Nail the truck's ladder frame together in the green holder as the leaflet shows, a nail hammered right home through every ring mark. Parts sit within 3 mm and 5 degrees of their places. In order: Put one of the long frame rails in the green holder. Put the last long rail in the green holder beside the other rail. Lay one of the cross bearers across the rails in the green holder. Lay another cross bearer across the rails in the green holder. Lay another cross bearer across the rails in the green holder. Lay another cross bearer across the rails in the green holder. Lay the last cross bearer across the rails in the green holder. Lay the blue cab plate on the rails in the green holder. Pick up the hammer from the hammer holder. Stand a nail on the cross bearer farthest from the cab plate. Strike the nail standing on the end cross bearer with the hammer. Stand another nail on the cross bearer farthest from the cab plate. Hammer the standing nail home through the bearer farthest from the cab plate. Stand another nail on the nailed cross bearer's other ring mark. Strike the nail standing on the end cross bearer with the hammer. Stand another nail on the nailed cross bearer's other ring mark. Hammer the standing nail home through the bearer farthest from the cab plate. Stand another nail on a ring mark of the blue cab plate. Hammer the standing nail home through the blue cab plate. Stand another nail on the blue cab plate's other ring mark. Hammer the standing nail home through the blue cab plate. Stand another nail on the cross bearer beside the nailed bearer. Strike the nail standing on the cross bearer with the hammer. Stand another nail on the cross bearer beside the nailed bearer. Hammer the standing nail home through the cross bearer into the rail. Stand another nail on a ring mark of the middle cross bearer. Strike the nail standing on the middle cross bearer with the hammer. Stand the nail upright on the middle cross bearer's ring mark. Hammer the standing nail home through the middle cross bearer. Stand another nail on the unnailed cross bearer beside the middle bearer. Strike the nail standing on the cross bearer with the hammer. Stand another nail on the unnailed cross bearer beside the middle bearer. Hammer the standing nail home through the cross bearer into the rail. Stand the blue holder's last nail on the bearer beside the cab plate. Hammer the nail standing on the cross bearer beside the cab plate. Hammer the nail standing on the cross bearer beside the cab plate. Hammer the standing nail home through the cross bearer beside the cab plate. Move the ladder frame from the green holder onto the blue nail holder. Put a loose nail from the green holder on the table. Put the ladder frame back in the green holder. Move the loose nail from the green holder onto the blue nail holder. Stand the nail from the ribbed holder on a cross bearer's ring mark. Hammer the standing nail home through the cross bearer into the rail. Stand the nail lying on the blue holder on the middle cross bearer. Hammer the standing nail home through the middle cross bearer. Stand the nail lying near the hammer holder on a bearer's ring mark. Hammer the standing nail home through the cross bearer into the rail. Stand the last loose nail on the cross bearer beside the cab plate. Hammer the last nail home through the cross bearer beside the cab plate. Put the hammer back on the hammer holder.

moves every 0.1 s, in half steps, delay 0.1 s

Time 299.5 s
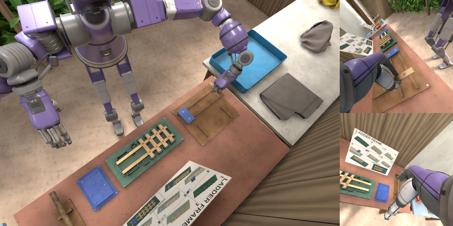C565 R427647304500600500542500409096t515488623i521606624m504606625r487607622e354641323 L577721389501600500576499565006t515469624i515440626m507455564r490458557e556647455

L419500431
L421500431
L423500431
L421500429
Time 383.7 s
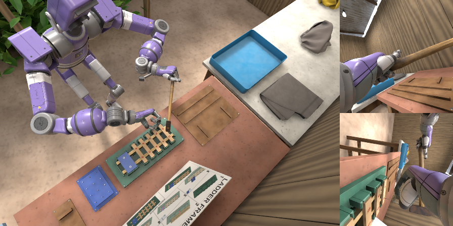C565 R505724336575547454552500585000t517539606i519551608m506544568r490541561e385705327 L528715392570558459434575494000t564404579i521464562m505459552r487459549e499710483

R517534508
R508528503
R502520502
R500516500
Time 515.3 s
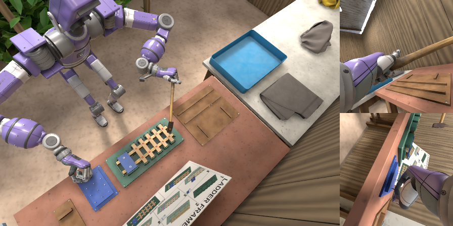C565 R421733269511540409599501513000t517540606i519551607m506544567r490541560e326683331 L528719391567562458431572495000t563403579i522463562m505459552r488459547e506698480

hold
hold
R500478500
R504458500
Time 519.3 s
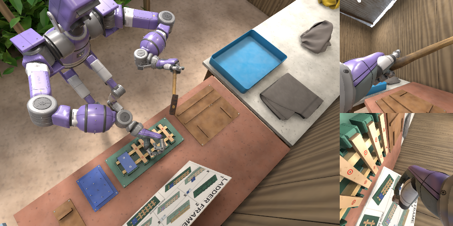C565 R503714297529541413595500531000t518540606i519551608m506544567r490542560e395671327 L527694387566548442429567476000t561401576i522462561m505459552r488459548e507692478

L508822553614500492500e485578510
L502792553604502491500e482576482
L496554514518502498500e496512500
L496332479447500508500e510452519
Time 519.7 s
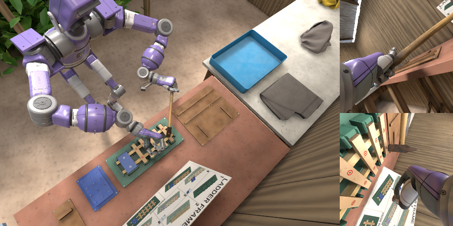C565 R503714297529541413595500531000t518540606i519551608m506544567r490542560e395671327 L527740395568567469432573510000t558395569i523461563m506460554r488463550e504703479

L499202450408498510500e519422496
L496204449405500508500t499502503e515428471
L494440495484500502500e502484496
L502690534569500493500t501501502e490544519
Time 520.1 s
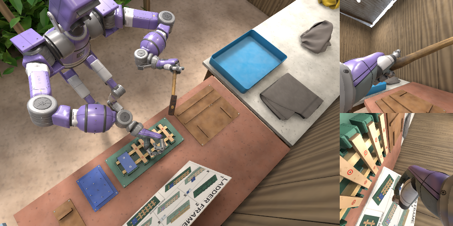C565 R503714297529541413595499531000t518540606i519551608m506544567r490542560e395671327 L527694387565548442429566476000t562401576i522462561m505459552r488459548e507692478

L508826555616500491500e483578508
L504788551602500491500e484574482
L496558514520500500500e496516498
L494332477447500508500e510452517
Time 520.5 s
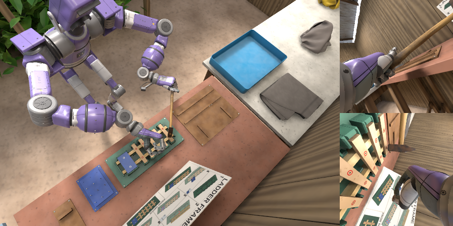C565 R503714297529541413595500531000t518540606i519551608m506544567r490542560e395671327 L528740395568567471432573510000t559396570i523461563m506460554r488463550e504704479

L498200447409500508500e519420496
L494206449405500506500e515428469
L495432493480500502500e504480496
L502688534567500495500e491542523
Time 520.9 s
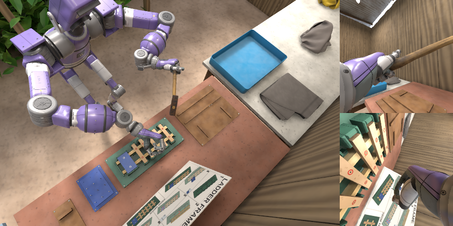C565 R503714297529541413595499531000t518540606i519551608m506544567r490542560e395671327 L527695387566549442429567476000t563401577i522462561m505459552r488459548e507692478

L508824555614500492500e483580510
L503786551602502491500e482576482
L497552512518502498500e496514500
L494334477449500508500e510454515
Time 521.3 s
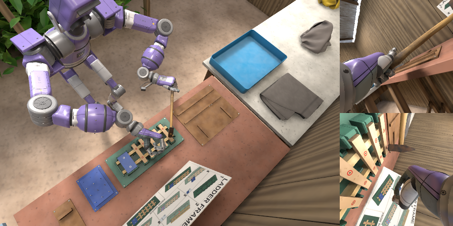C565 R503714297529541413595500531000t518540606i519551608m506544567r490542560e395671327 L528740395568567470432573510000t557395570i523461563m506460554r488464550e504704479

L498202447409500508500e519420496
L494208449405500506500e515428469
L495432493480500502500e503484494
L502694534569500495500e492544521
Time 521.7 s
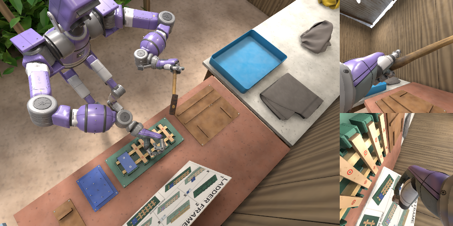C565 R503714297529541413595499531000t518540606i519551608m506544567r490542560e395671327 L527695387566549442429567476000t563401577i522462561m505459552r488459548e507692478

L510824555614500490500e483578510
L504782551600502491500e482574484
L494556513518502500500e496514500
L494334477449500508500e510452515
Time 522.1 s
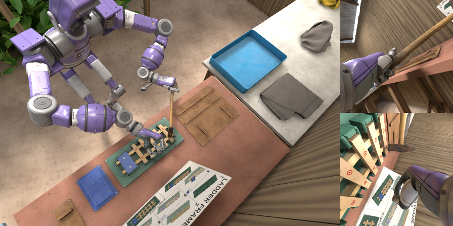C565 R503714297529541413595500531000t518540606i519551608m506544567r490542560e395671327 L528740395568567470432573510000t557395570i523461563m506460554r488464550e504704479

L498202447411500508500e517420492
L494200447403500505500e517426472
L494438495482500502500e503484494
L504686535567500495500e490542519
